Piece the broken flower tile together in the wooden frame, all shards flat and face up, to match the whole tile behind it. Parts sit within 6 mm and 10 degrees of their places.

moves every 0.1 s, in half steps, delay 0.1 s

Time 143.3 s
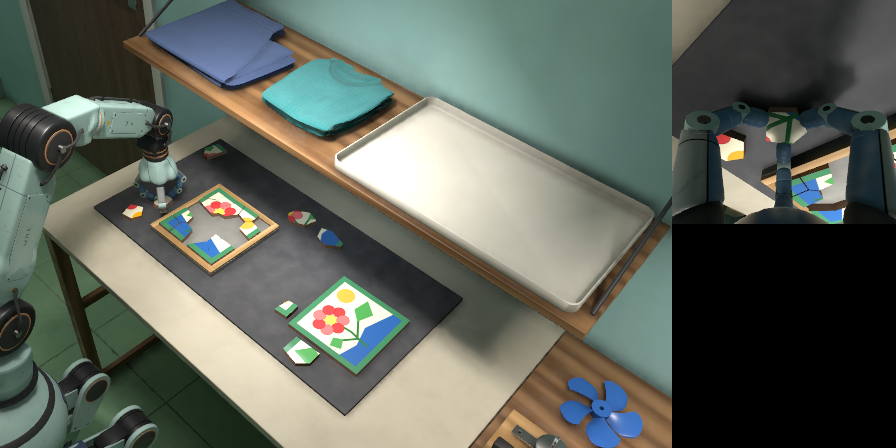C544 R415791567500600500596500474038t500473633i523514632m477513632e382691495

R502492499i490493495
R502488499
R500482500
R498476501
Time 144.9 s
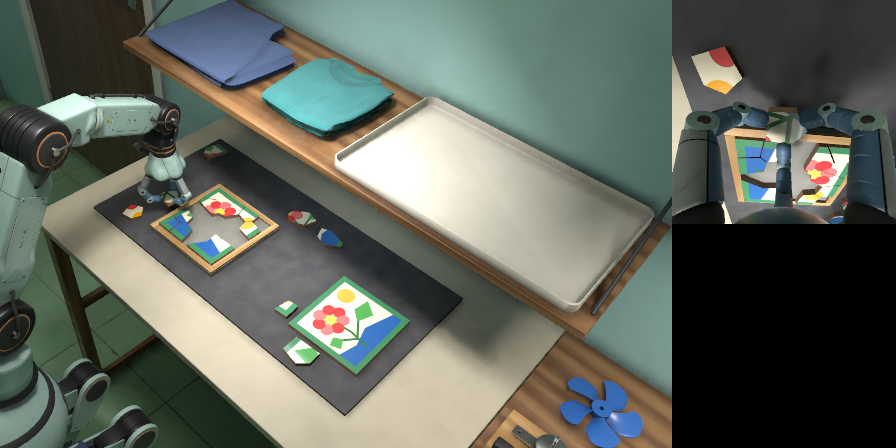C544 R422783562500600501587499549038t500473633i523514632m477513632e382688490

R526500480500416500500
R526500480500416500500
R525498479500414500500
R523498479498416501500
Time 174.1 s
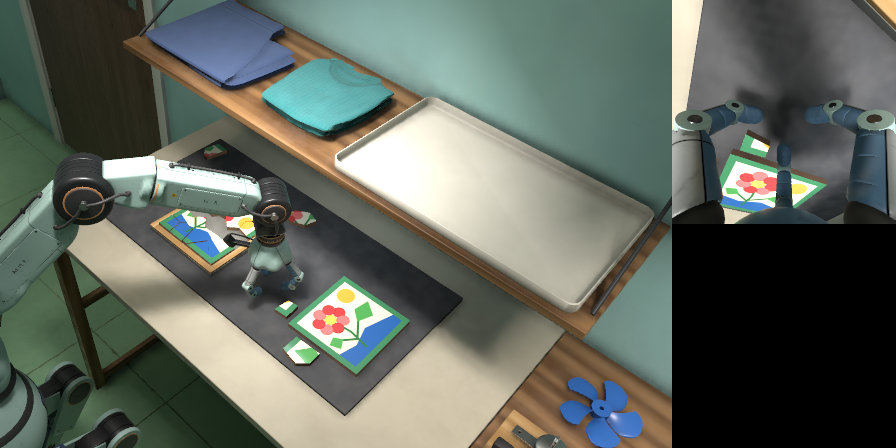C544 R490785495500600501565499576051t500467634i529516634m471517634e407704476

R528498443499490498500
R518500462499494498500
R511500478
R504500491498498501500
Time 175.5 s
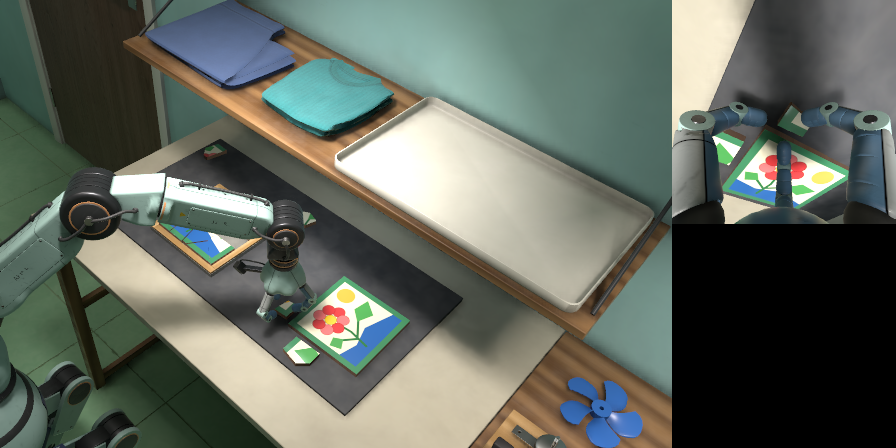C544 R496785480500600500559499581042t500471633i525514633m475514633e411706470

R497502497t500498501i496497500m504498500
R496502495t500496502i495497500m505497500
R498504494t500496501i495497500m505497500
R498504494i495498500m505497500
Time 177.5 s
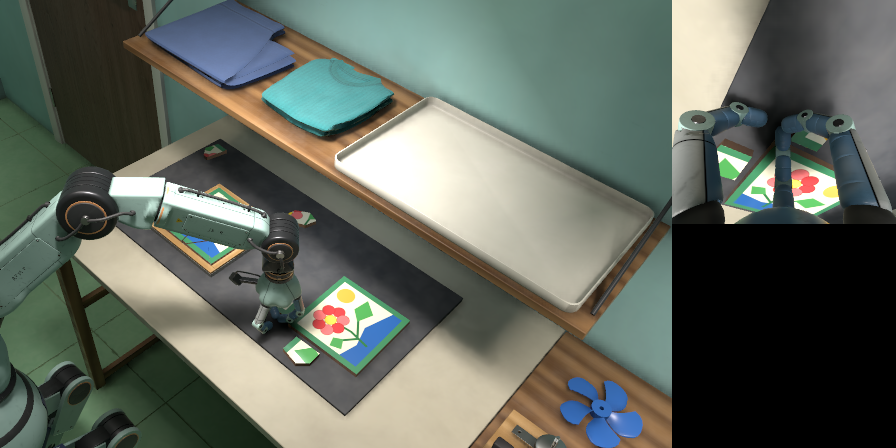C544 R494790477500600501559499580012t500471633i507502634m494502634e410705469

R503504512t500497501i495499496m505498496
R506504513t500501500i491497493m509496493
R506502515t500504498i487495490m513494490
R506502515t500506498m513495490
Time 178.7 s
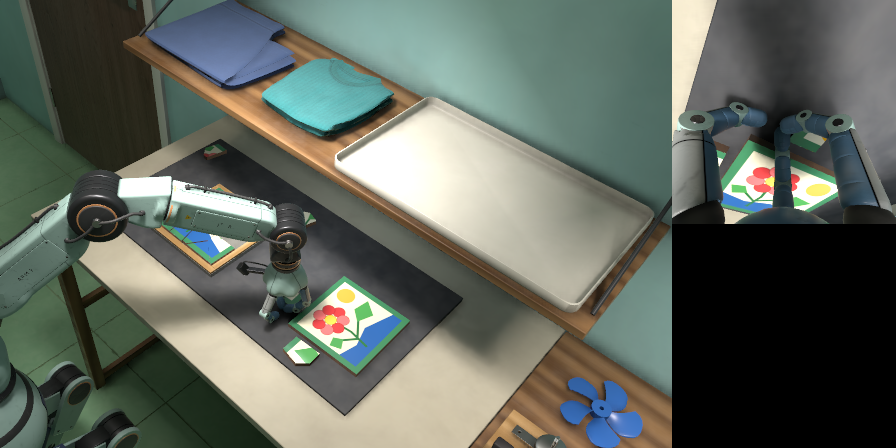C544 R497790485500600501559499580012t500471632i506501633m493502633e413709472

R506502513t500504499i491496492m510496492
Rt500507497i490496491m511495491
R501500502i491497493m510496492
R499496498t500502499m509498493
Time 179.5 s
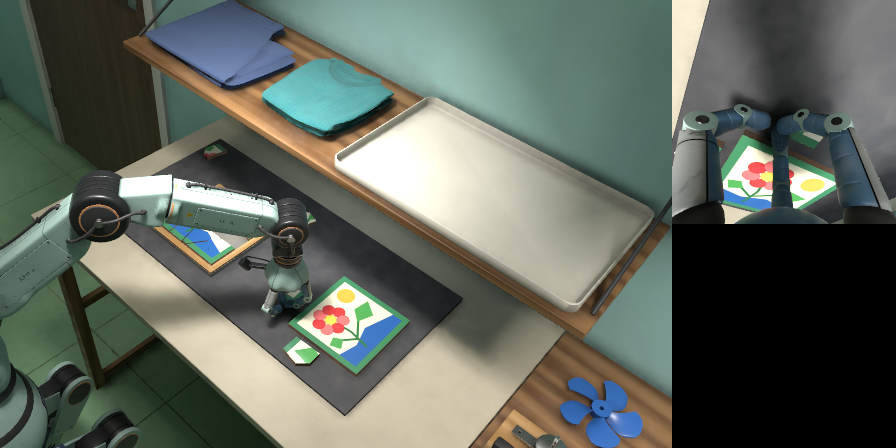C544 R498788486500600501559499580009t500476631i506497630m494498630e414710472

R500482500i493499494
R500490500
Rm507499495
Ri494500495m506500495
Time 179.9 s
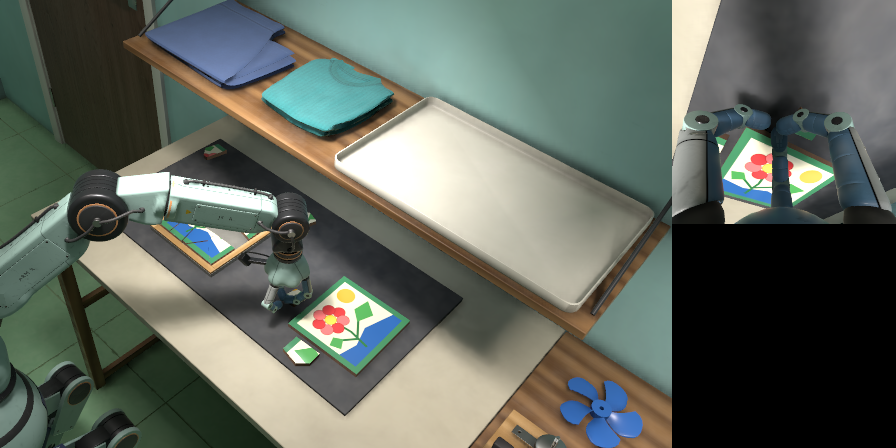C544 R498785486500600501559499580009t500476631i506497628m494497628e413709472

hold
hold
Rm505500496
Ri495500496
hold
hold
Ri495500497
Rm504500497
Ri496500497
hold
hold
hold
hold
Ri497500497
Rm503500497
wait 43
R504500507500502500500i497499498m503499498
R511500516500506500500t500499501i504503502m496503502
R515500525500510500500t500496501i517511505m483511505
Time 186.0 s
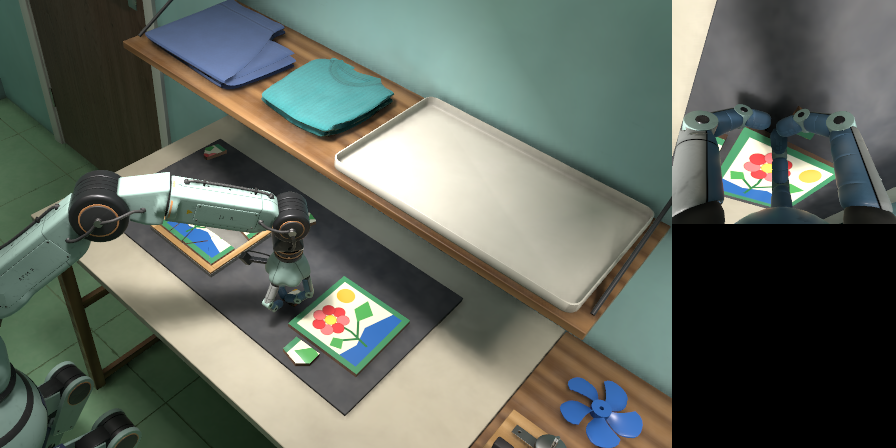C544 R499785487500600501561499580010t500476631i506497626m493497627e413709472

R519502530500512500500t500495502i526516506m474516506
R515502525500508500500t500495502i522515505m478515504
R508500514500504500500i512510502m488509501
Ri503505500m497504500
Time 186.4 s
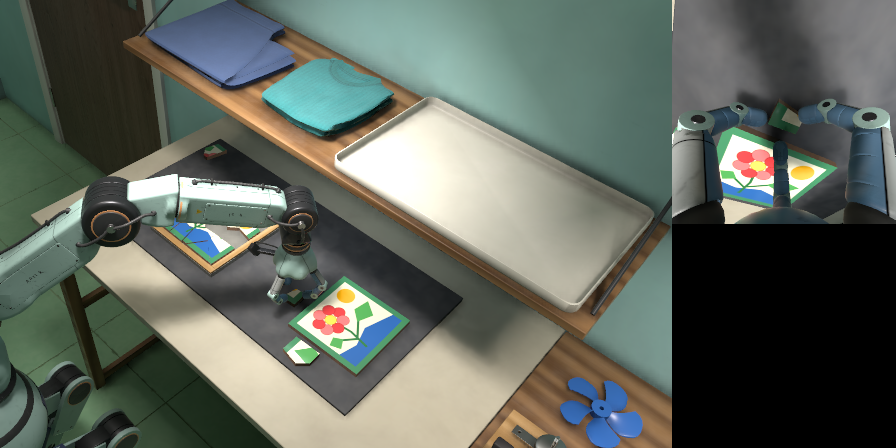C544 R502785493500600500566500575046t500471633i529512632m471512633e417714474

Ri499502500m501501500
Rt500501499m502501500
Ri498500500m502500500
Ri498500500m502500500
Rm502500500
hold
Ri499500500
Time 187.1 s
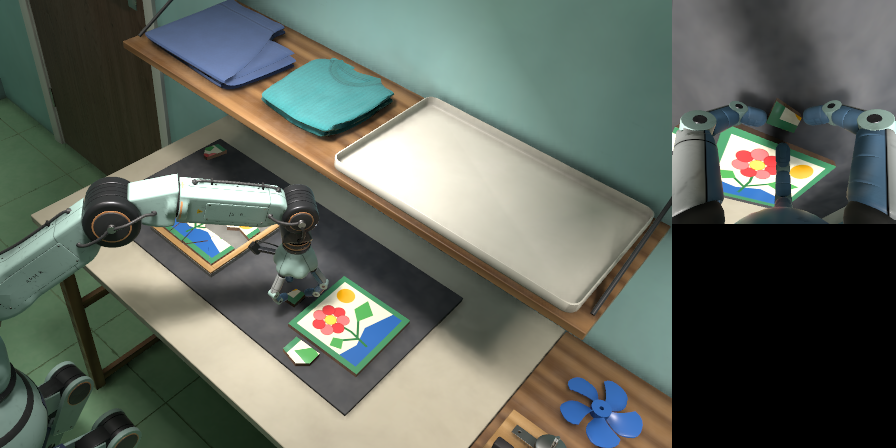C544 R502785493500600500566499575046t500471633i528515632m472515632e417715475

R500502500m501500500
R500508500500502500500i499500500
R500516500i499500500m501500500
R501520502m501500500
R501520502
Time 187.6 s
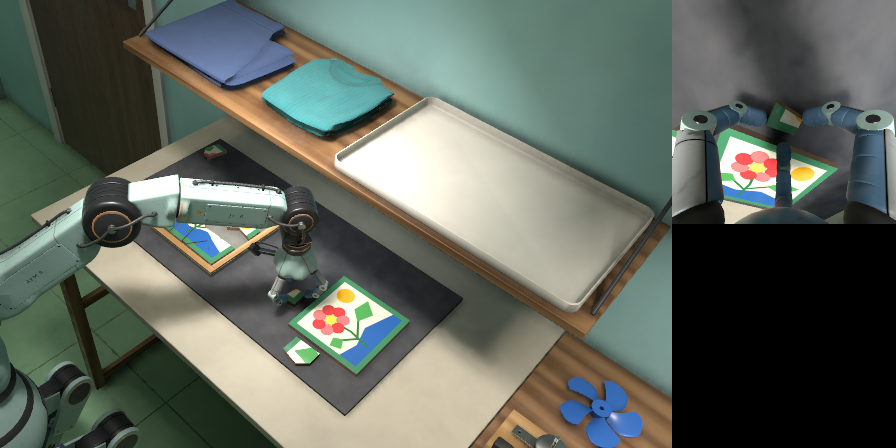C544 R502787493500600500567499575045t500471633i527515632m473515632e417715475

R500516500
R500510500
hold
R500502500
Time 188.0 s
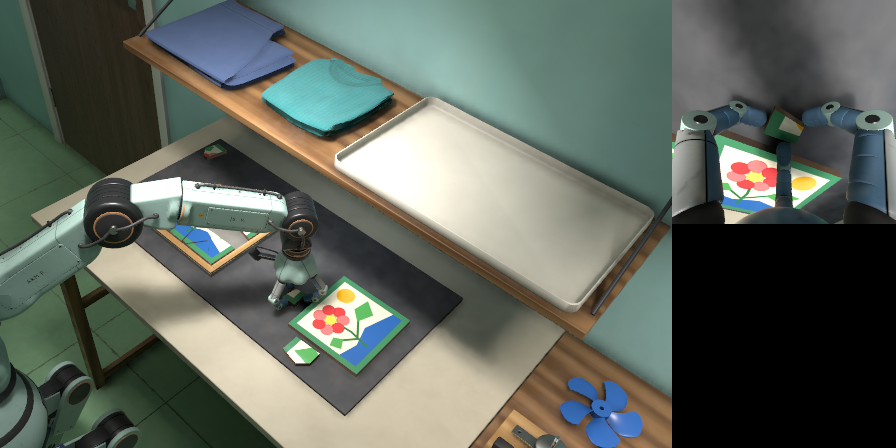C544 R502790493500600500567499575044t500471633i526515632m474515632e418716475

hold
hold
Rt500506500i496498500m504498500
hold
Ri496498500m504498500
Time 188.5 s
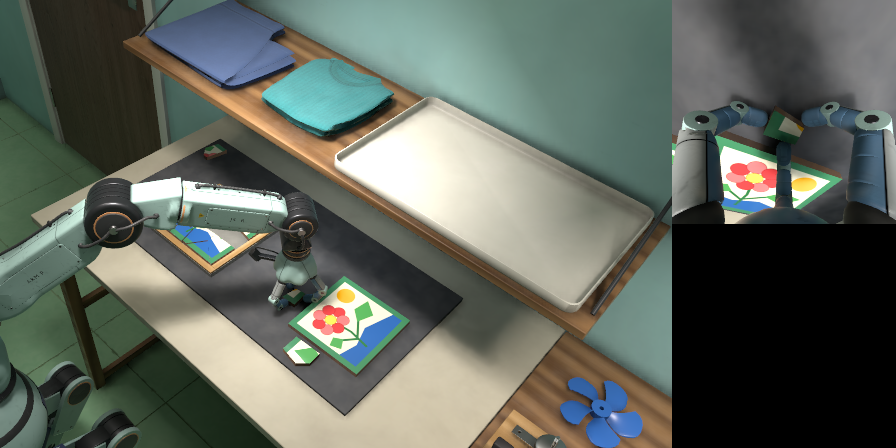C544 R502790493500600500567499575040t500473633i525514632m475514632e418716475

Rt500503500i496498500m504498500
Rt500503500i496498500m504498500
Ri496498500m504498500
Rt500498500i499499500m499500500
Rt500501498i496498498m504498498
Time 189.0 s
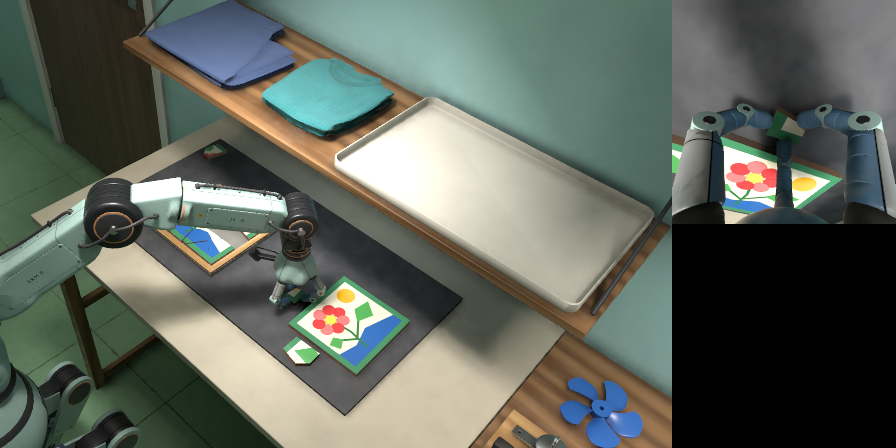C544 R502790493500600501567499575031t500477633i520512633m479512633e418716475

Rt500504496i492496495m508495495
Rt500505497
Rm508496496
R500498500
R500494500
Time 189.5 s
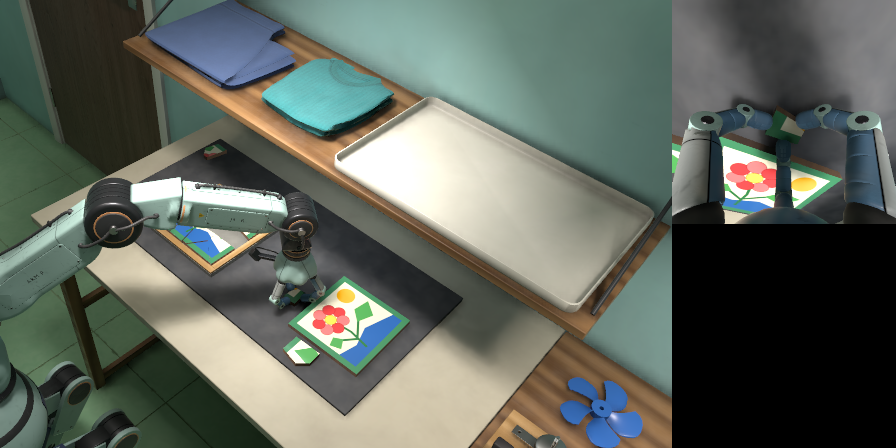C544 R502790493500600500567499575030t500478632i520511632m479511632e418716475

R500488500
R500484500
R499480502
R498478507
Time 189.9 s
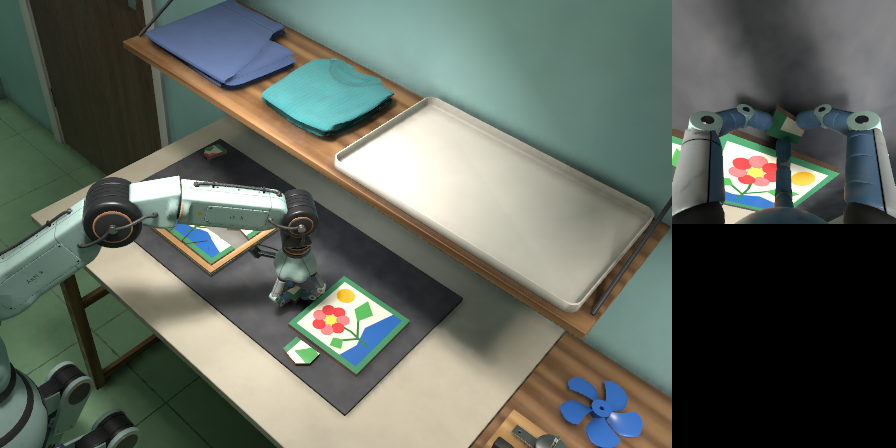C544 R502788493500600500567499575030t500478632i520511632m479511632e417715475

R495486512500492500500
R492496517500484500500
R488500530500474500500
R481500545500464500500
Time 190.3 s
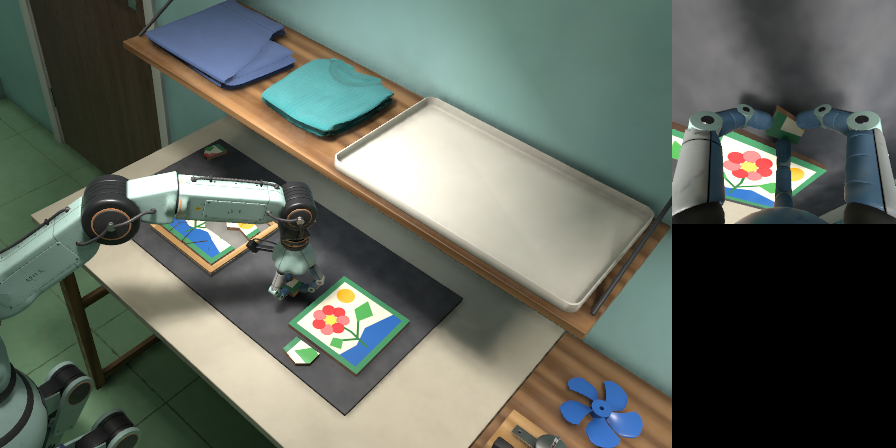C544 R501785496500600500560499580030t500478632i520511632m479511632e417714476

R476498556500454500500
R473498566500448500500
R470498573500444500500m509497495
R469494575500442500500i491495495m510496494
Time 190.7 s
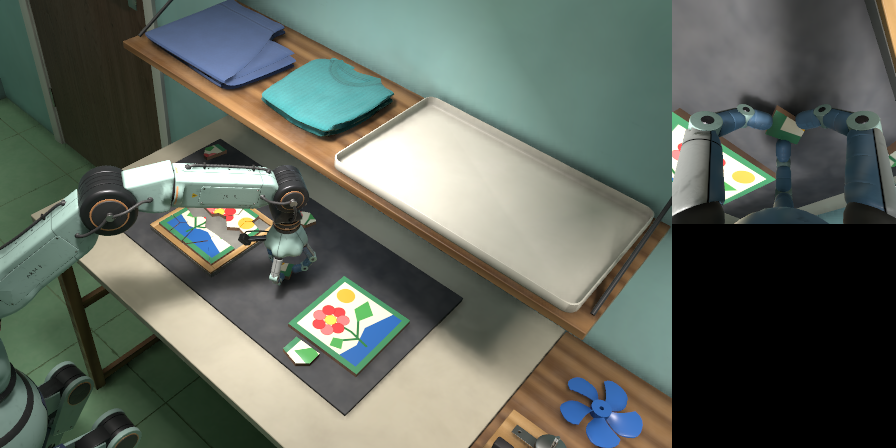C544 R495785509500600500528500596030t500478632i520511632m479511632e414713481

R469488575500442500500t500505498i490495494m512496494
R469484575502442499500t500506497i489495493m512495493
R469490575502442499500
R467496576500440500500
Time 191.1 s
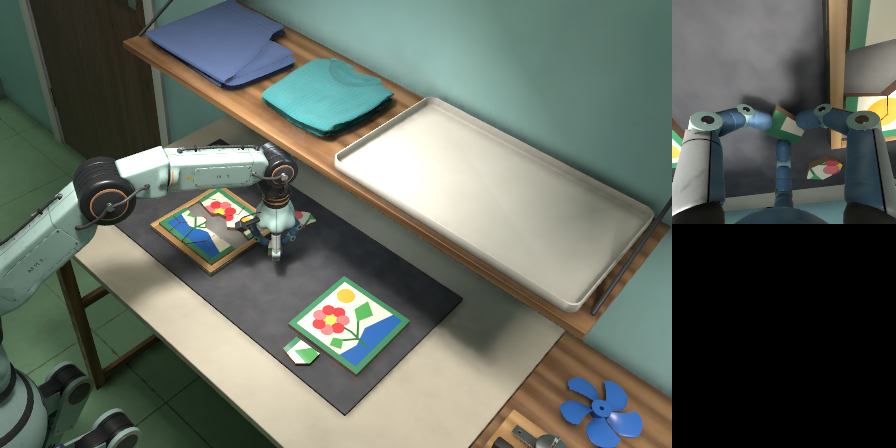C544 R489782526501600500484500599030t500478632i520511632m479511632e410714487

R468500573501442502500
R471500568501446502500
R476500556500456500500
R482500547502464499500
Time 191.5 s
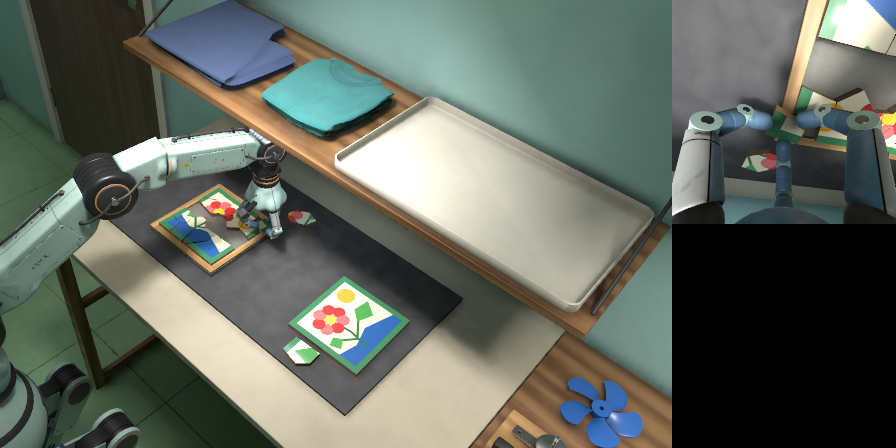C544 R482782541500600500445500584030t500478632i520511632m479511632e409717494

R486500533502476499500t500503499i492497496m509498496
R492500517500488500500
R496500507500494500500
Rm509497495
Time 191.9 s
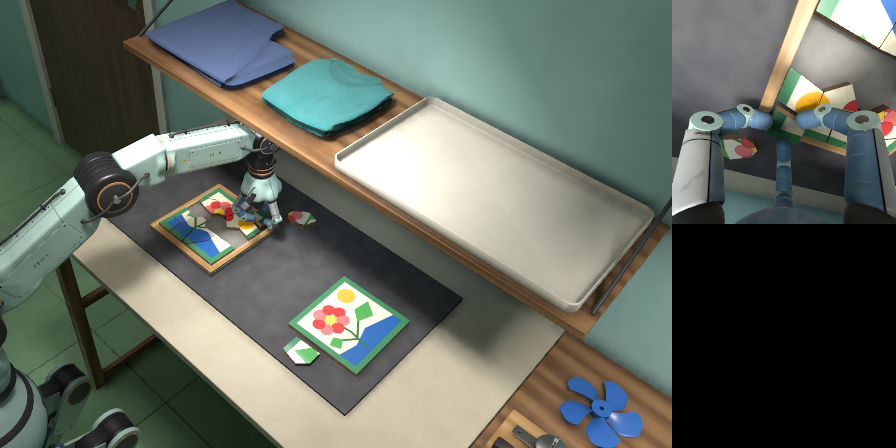C544 R479782548501600500432500574030t500478632i520511632m480511632e408719497

hold
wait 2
R501506498500502500500
R503512495500504500500
R501510496
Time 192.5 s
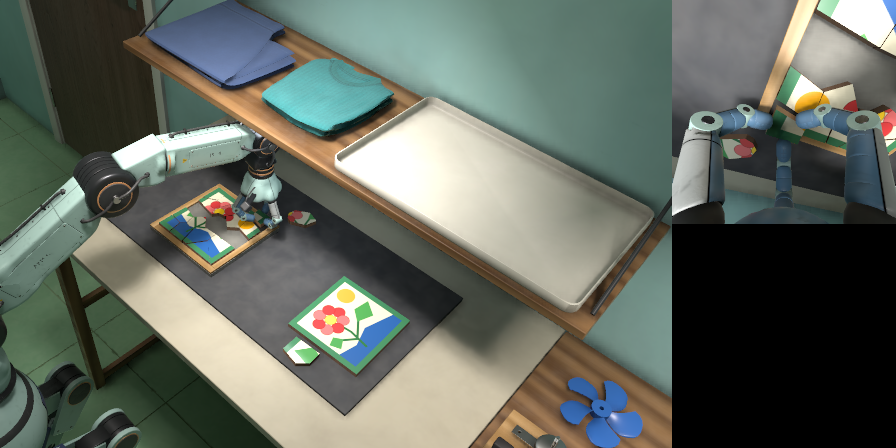C544 R480783547501600500432500574030t500478632i520511632m480511632e408719497

R499504498500502500500
hold
hold
hold
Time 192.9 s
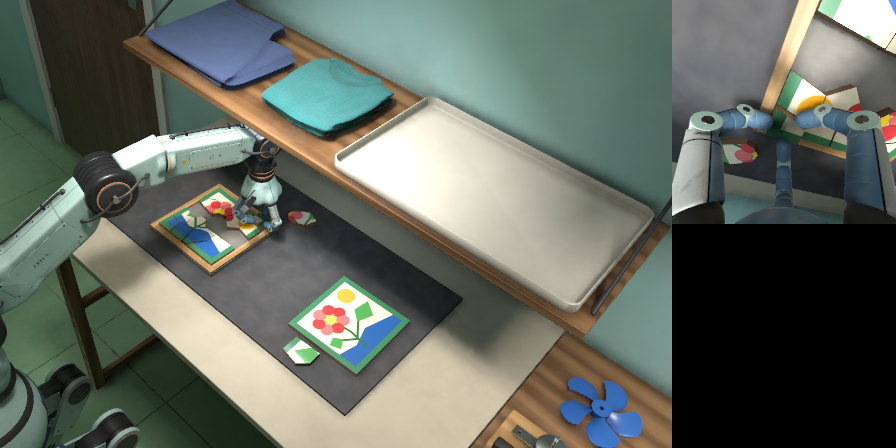C544 R480784547501600500434500575030t500478632i520511632m480511632e408718497

Ri491498495
R500502500
R500506500
R500510500500502500500
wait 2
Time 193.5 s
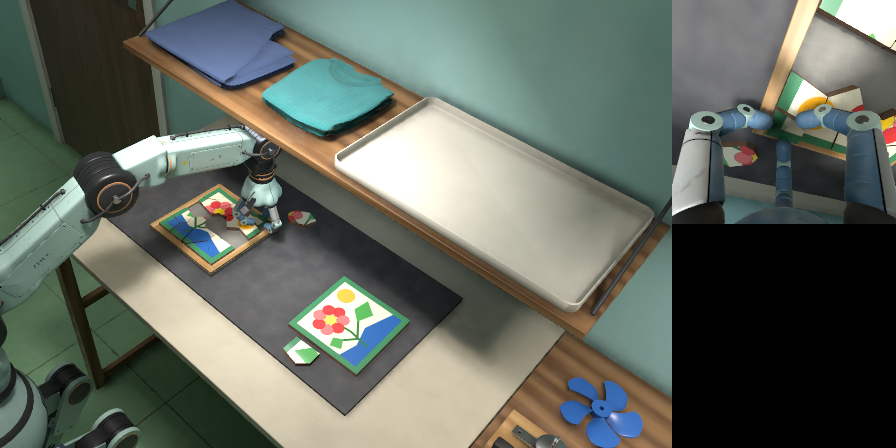C544 R480786547501600500434500575030t500478632i520511632m480511632e408718497

Rm509498495
R500502500
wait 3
Rt500501500i495499498m505499498
Rt500499500i499500500m501500500
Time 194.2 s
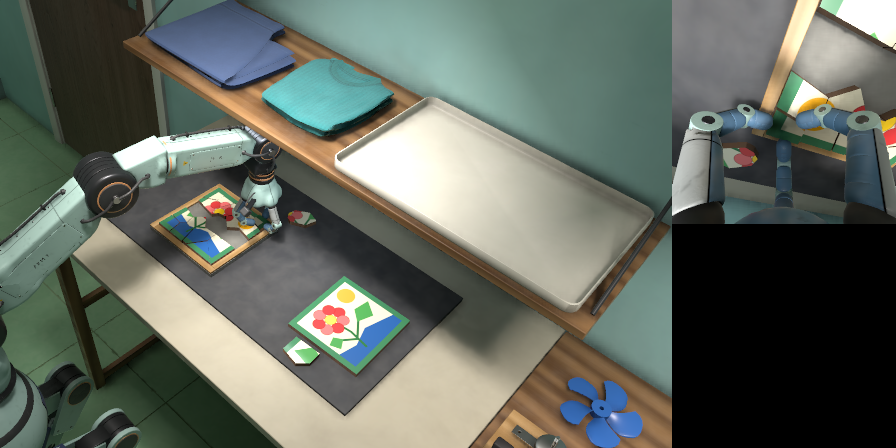C544 R480786547501600500434500575030t500478632i520511632m480512632e408718497

Rt500498500i502501500m498501500
R500498500t500496500i504502500m496502500
R500494500
R500490500t500497500m498501500
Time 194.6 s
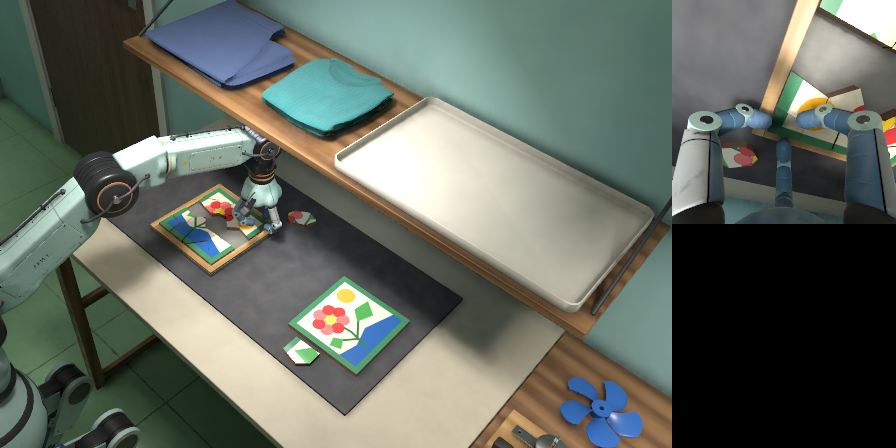C544 R480786547501600500434500575033t500476632i522512632m478512632e408718497

R501488498i501501500
R504486493
R506490484
R509498473500498500500
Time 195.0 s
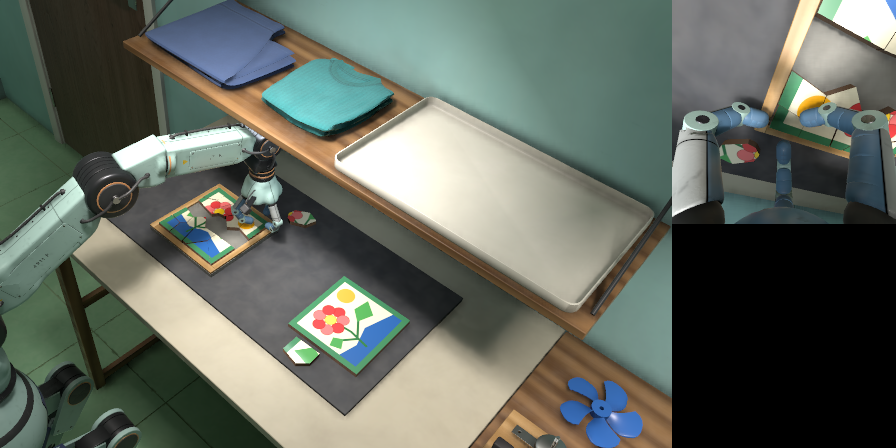C544 R480783546501600500434500575039t500473632i524514633m476513633e408718497

R516500454500496500500
R525500433500496500500
R530500413500496500500
R535502401500494500500
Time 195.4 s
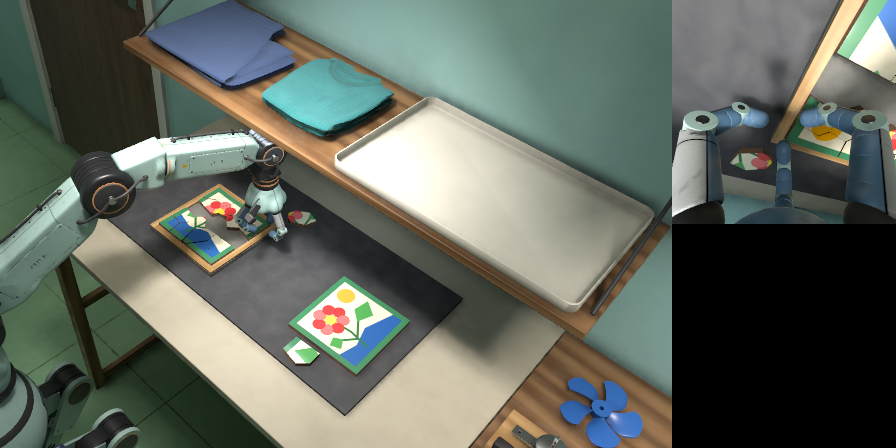C544 R484783536501600501433500574039t500473632i524514633m476513633e408715492

R537510394500494500500
R542520389500494500500
R541514387500494500500
R541504387500492500500
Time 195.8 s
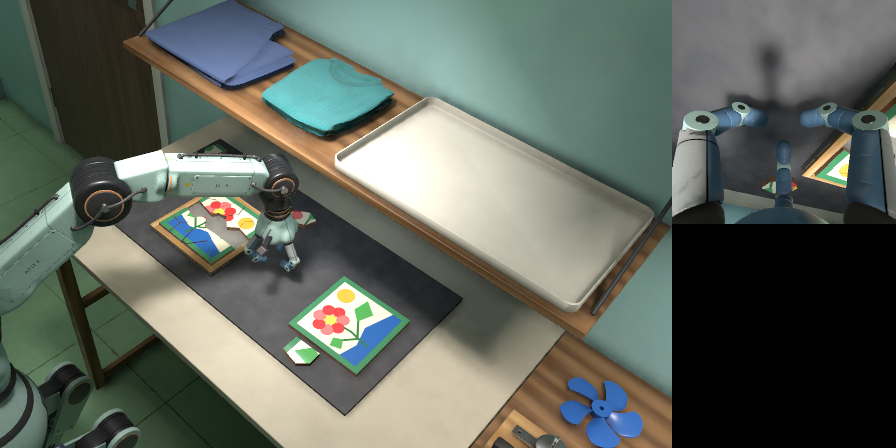C544 R492785513500600501430500571039t500473632i524514633m476513633e411711483

R541500385498492501500
R540498389498494501500
R541498387499494498500
R541498385499494498500
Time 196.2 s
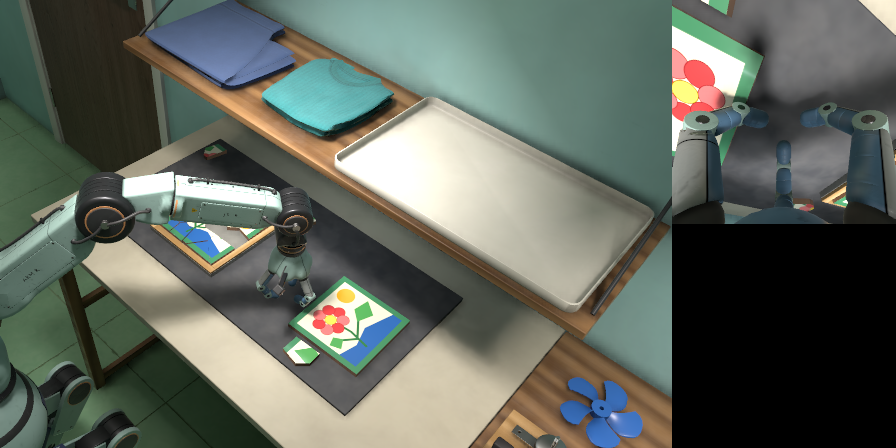C544 R501786489500600501426499567039t500473632i524514633m476513633e416712473

R539498392498494501500
R537498401498494501500
R532500412500494500500
R524500431
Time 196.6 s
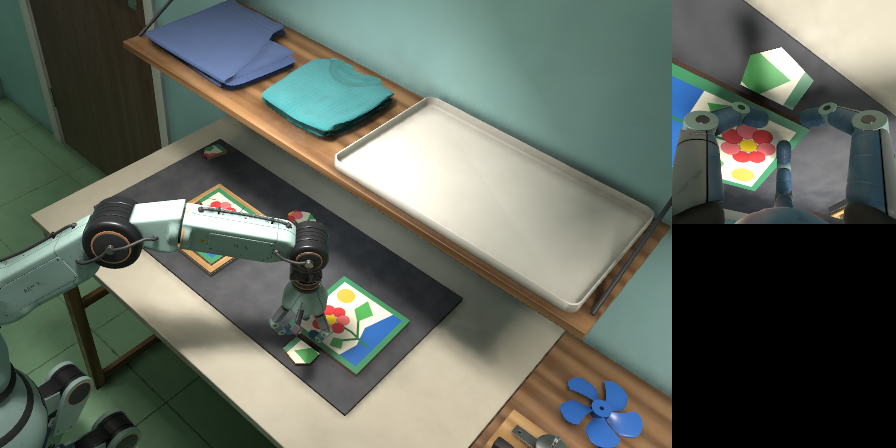C544 R509785464500600501423500563039t500473632i524514633m476513633e422718462

R516498454499498498500
R510500475
R504500491
R501500498
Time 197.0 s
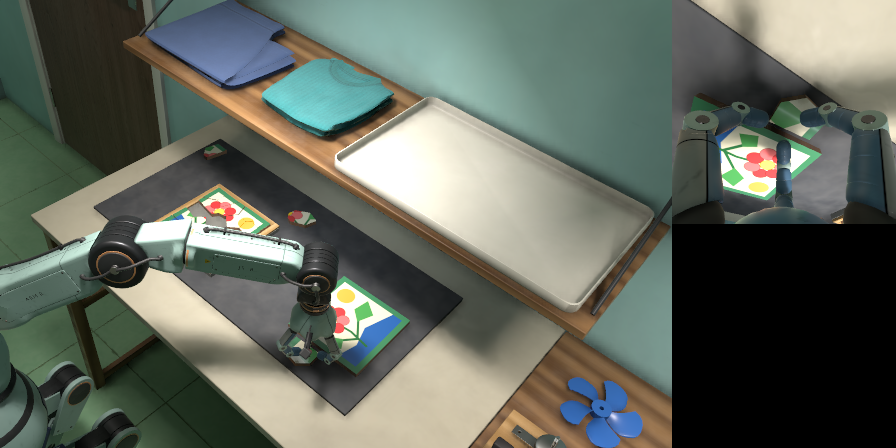C544 R513785453500600501421500562039t500473632i524514633m476513633e426722456

hold
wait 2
R503502497t500512500i490494500m510494500
R507502496
R514504492t500511500i490494500m510494500
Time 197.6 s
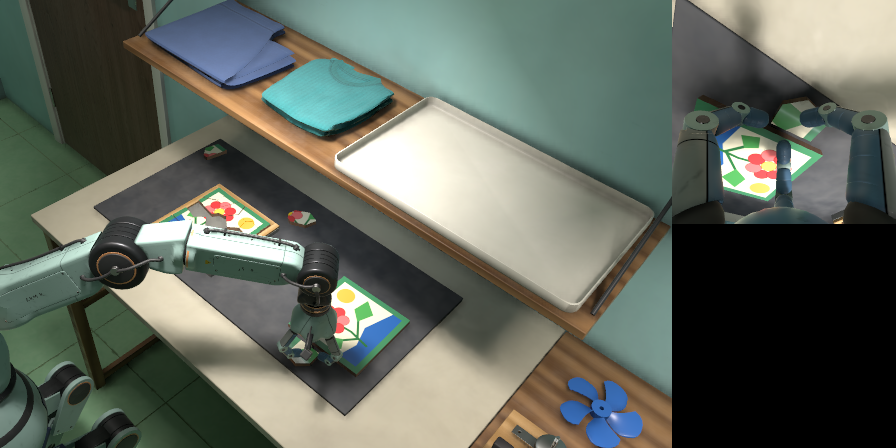C544 R513785453501600501421500562036t500475632i523513633m477513633e426722456

R518504489t500499499i498499498m503499498
R519506486t500500501i497498500m503499500
R518506489t500497500i499499499m501500499
R514506492t500502499i494497498m505497498
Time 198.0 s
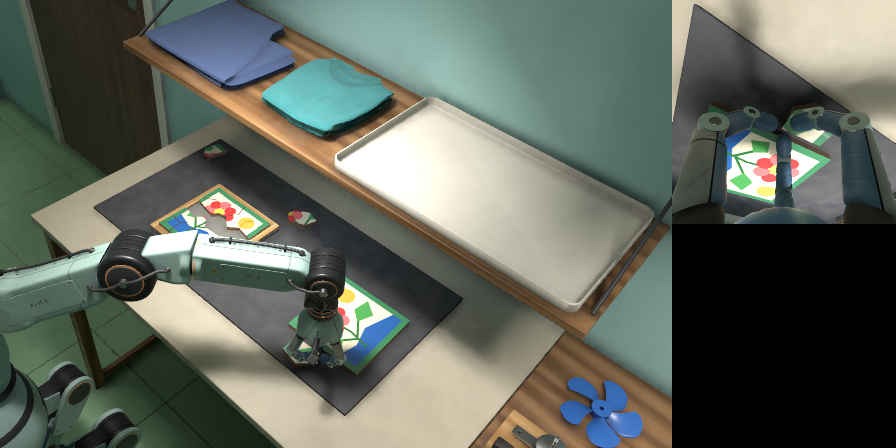C544 R517786451501600501421500562018t500483632i515508632m486508632e430729454

R509504493t500503500i499500500m501499500
R503508497t500503499i497499499m503498499
R502512499t500502501i501501502m499501502
R500516500t500501499i497498499m503499499
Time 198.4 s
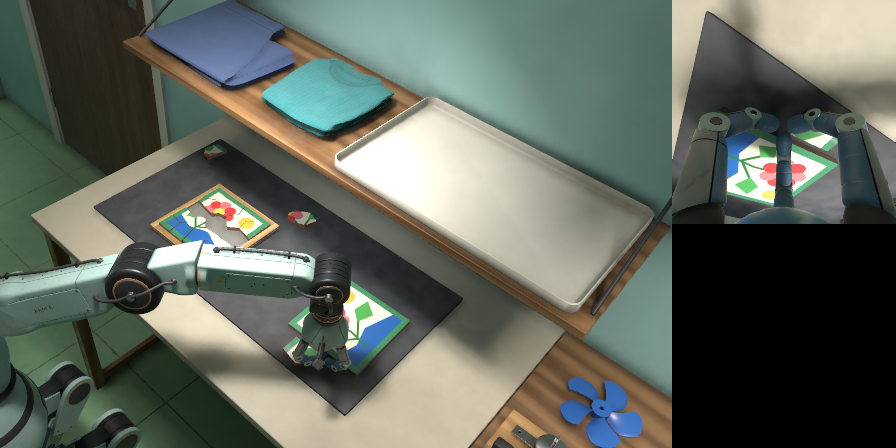C544 R519787449501600501421500562011t500485632i511507631m489506631e432734452

R500514500t500500501i501501501m498501501
R500508500
R500506500i502501501m498501501
R494502502
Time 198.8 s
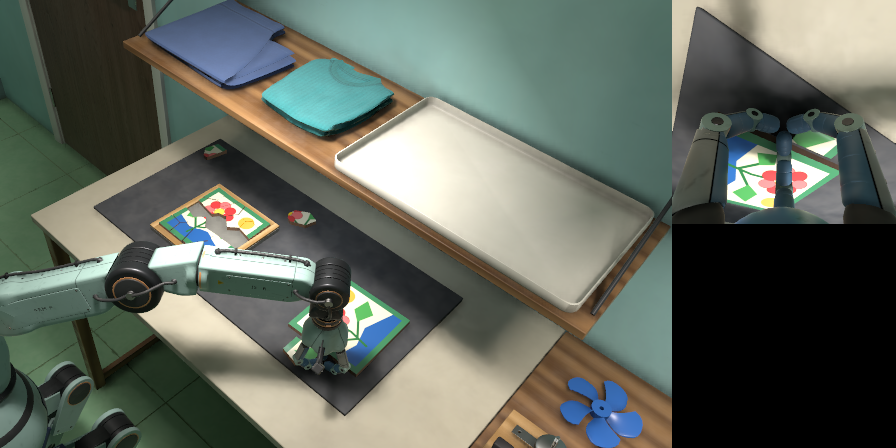C544 R519790449501600501421500562011t500486632i511507632m489507632e432733452

R489502505
R487502506
R485502506
R485502506i501501501
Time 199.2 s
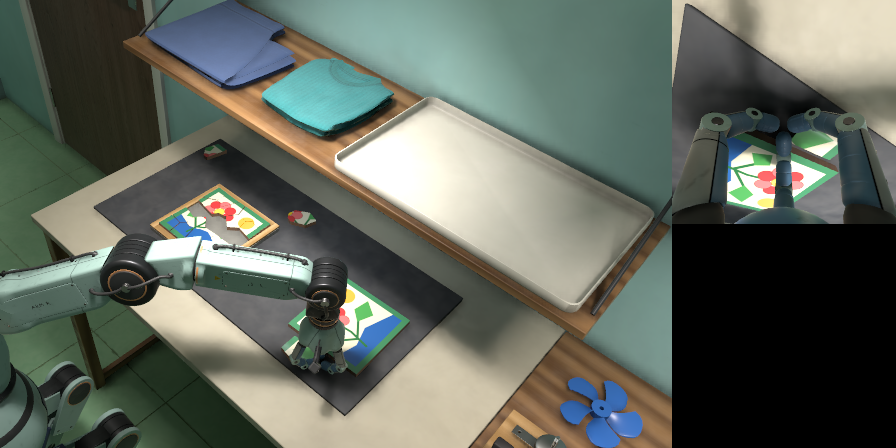C544 R517790450501600501421500562012t500485633i512506632m488507632e430729454

R485502506
R485502504
R485500504m499502501
R485500506
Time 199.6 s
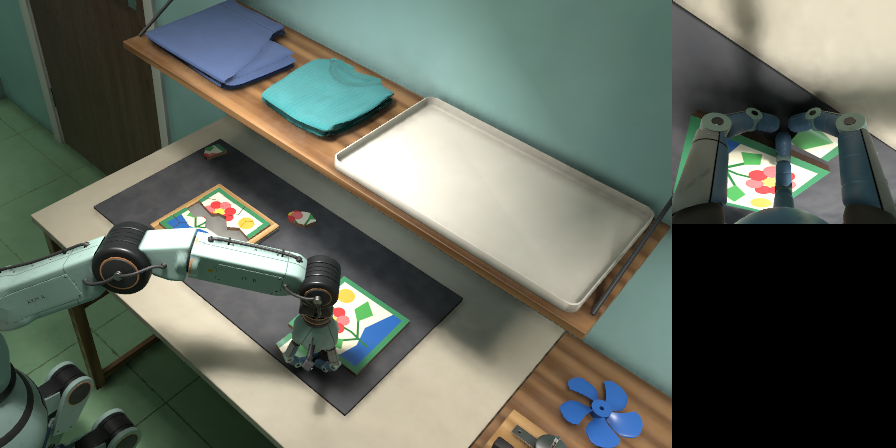C544 R514791451501600501421500562012t500485633i513507633m488506632e427723455

R487500506
R487500504
R487500504
hold
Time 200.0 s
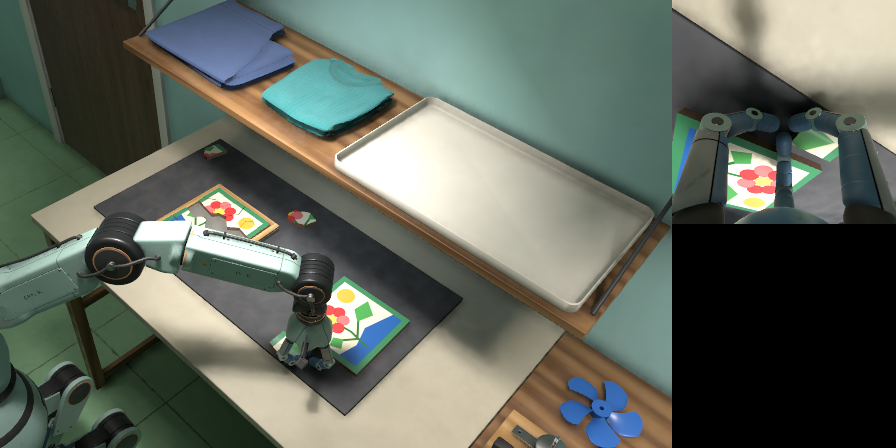C544 R511791452501600501421500562013t500485633i513507633m487507633e424719457

R498498501
R502496499m501500501
R504490499m501500500
R504484499
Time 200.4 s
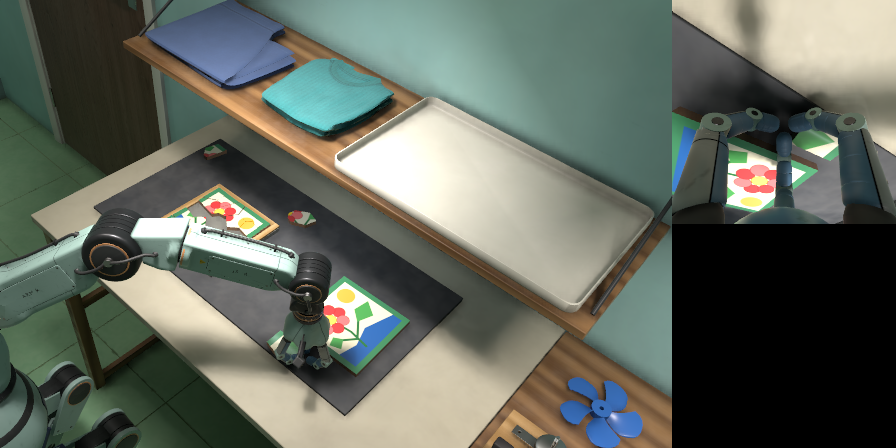C544 R510790452501600501421500562013t500485633i513507633m487508633e423718457

R502480499
R500480500
R500484500
R500490500
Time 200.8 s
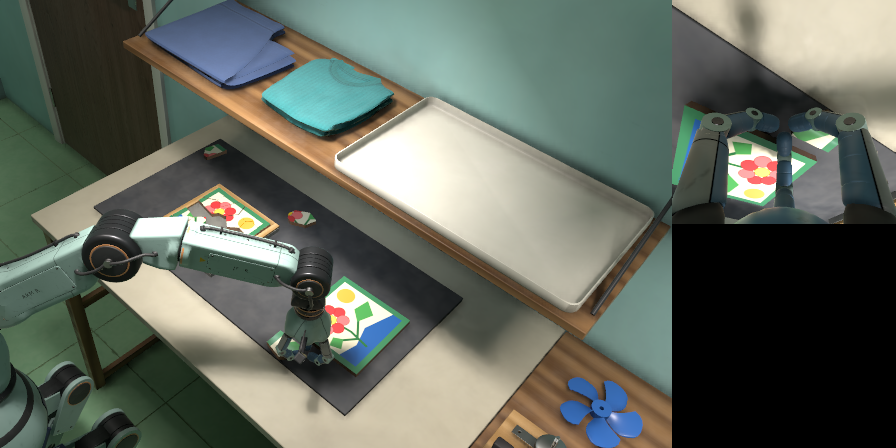C544 R510786452501600501421500562013t500485633i513507633m488508633e423718457

hold
hold
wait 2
R500498500t500489500i510506500m489505500
R500494500498502501500t500481503i520512507m479511507
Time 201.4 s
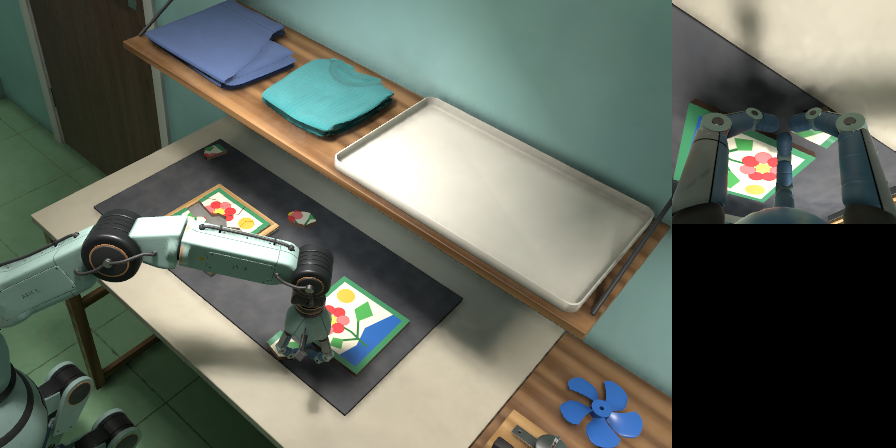C544 R510785452501600501421500562013t500485633i513507633m488508633e423718457

R496494501498508501500t500479507i520512508m479511508
R491498505500516500500t500484508
R484500509500528500500t500492505m494504503
R478502512500538500500t500496502
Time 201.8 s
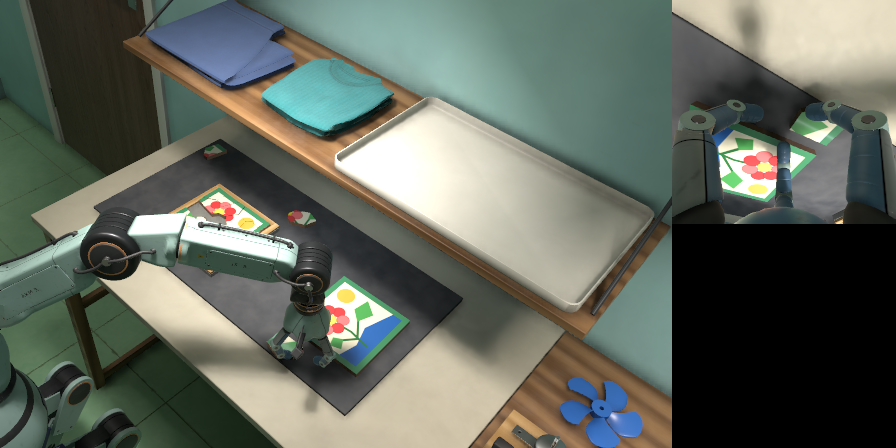C544 R509784453501600500425500567057t500464639i532518640m468518640e422717457

R473500514500546500500
R469500515500554500500t500499501
R469498517500558500500t500501500
R469500517500556500500t500501500
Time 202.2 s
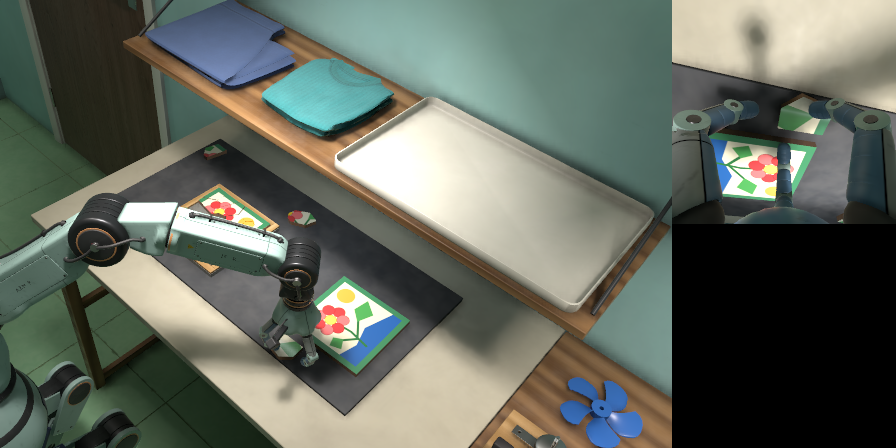C544 R504784456501600500452500588063t500460641i534520641m466520641e417710460

R473500514501546502500t500500499
R478500510501538502500
R486500508500526500500
R493498504500514500500
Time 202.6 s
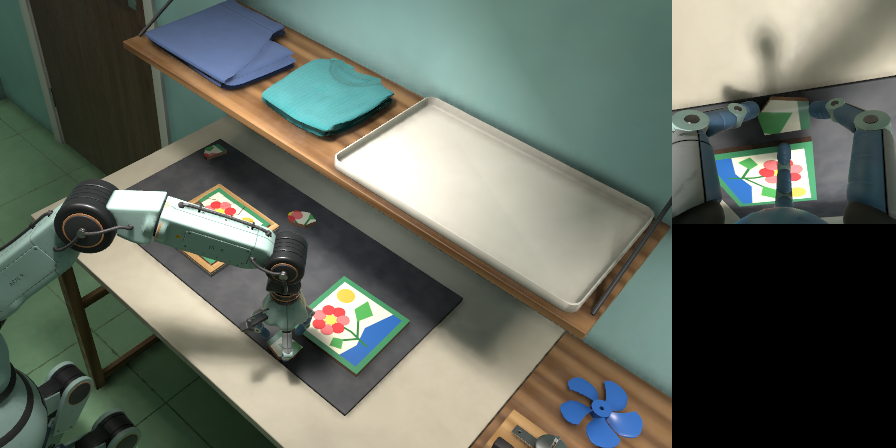C544 R498784459501600500487500599062t500461641i534520641m466520641e412705462

hold
hold
hold
hold
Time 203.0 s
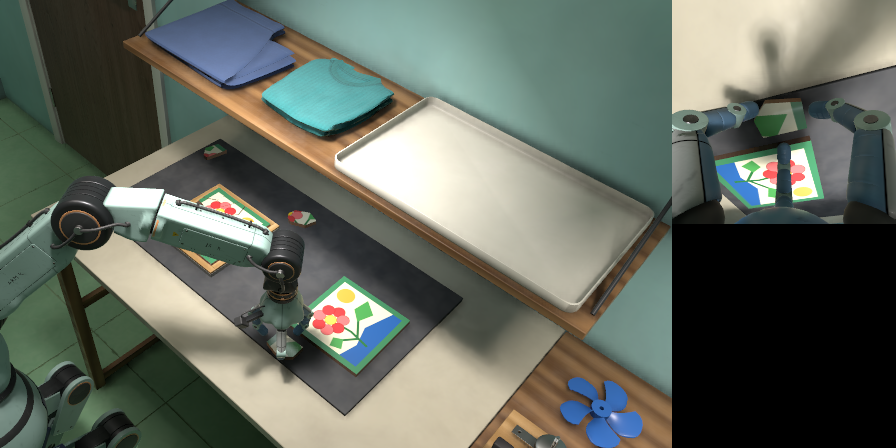C544 R497784459501600500493500600063t500461641i534520641m466520641e411704462

hold
R500506500
R500512500
R501514502
R501516502
R500516500
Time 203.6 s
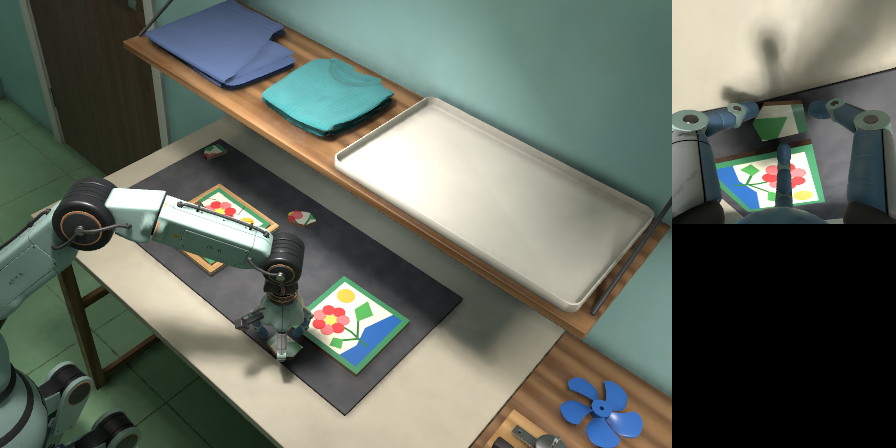C544 R497786459501600500493500600063t500461641i534520641m466520641e412705462

R500516500
R500512500
R500506500
hold
